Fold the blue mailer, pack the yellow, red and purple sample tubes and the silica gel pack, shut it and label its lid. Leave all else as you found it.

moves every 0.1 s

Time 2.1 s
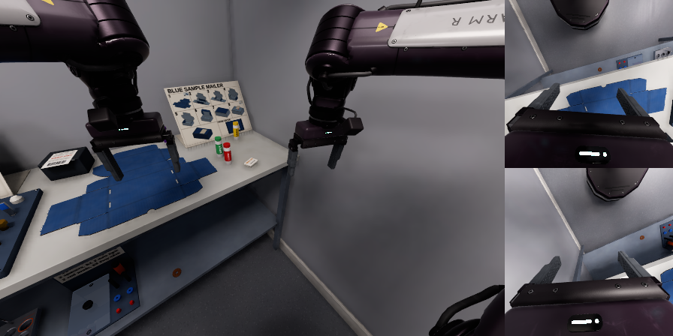C535 R538567341500600500403500474110e583498280 L441559328500600500403500474110e422495254 E485535

R500499499 L500500499
R500498499 L499498499
R499494499e498495502 L499494498e501496502
R499489498e498489502 L500489498e500490502
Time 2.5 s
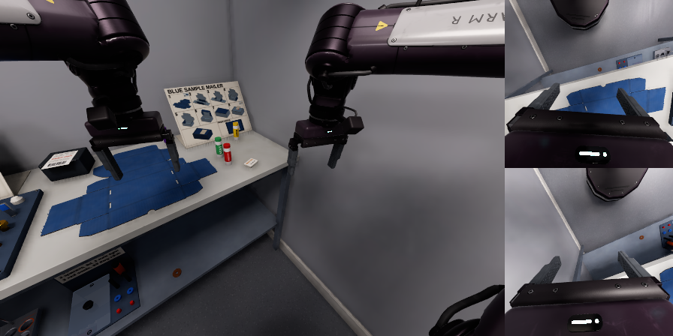C535 R538567342500600500403500474110e583499280 L440559328500600500403500474110e422496254 E485535

R499484498e499484502 L500485498e500485502
R500480498e498481502 L499481498e501482502
R500476499e496479501 L499476499e504480502
R500473499e495478501 L500473499e506479502
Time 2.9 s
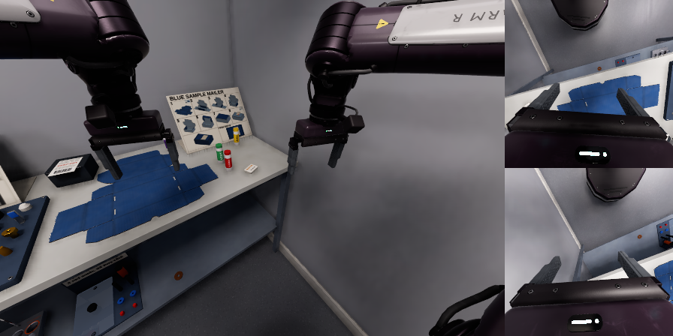C535 R538566341500600500403500474110e583499280 L440558328500600500403500474110e422496254 E485535

R500477499e497479502 L500477499e504480502
R499480499e498480502 L500480499e501481503
R499480499e498480502 L499480498e500481503
R499479498e498480502 L499479498e501480502
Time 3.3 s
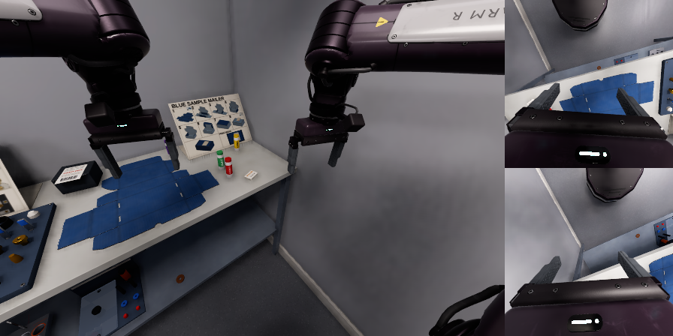C535 R538565342500600500403500474110e583499280 L440558328500600500403500474110e423496254 E485535

R500478498e498480502 L499479498e502480502
R500478498e497479502 L500478499e502481503
R500480499e498480502 L500480499e501481503
R500480499e498480502 L500480498e501481503
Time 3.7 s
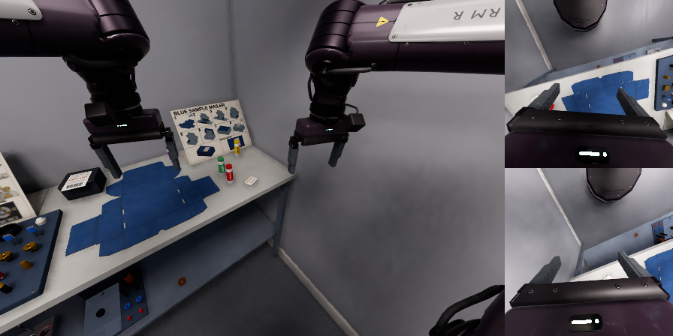C535 R538565341500600500403500474110e583499280 L440558328500600500403500474110e423496254 E485535

R499479499e497480502 L499479498e501481502
R499479498e498480502 L500480499e501481503
R499479498e498480502 L500479498e502481503
R500479499e498480502 L499479498e502481502
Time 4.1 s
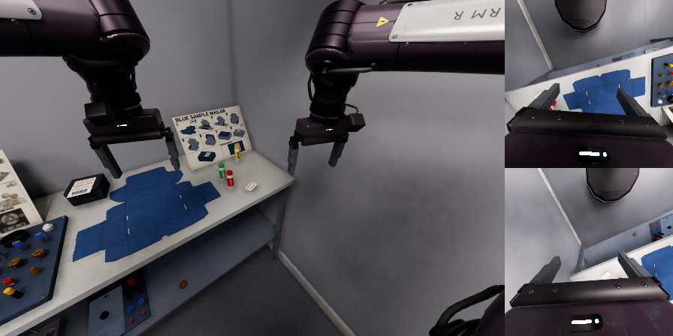C535 R538565341500600500403500474110e583499279 L441557328500600500403500474110e423496254 E485535

R500479499e498480503 L499480499e501481503
R499479498e498480502 L499480499e501481503
R499480498e498480502 L500480498e501481502
R500479498e498480502 L500480498e501481502
